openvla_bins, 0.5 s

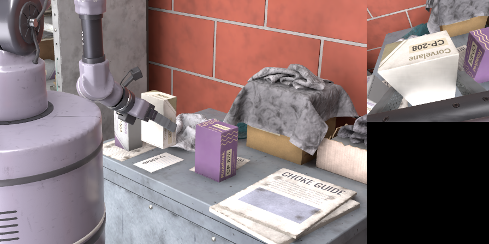R -67 1 1617, 57 35 74, 71 24 -66, 89. Camera 666, 2 -94 -34

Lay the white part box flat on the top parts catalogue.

129 106 120 128 129 129 199
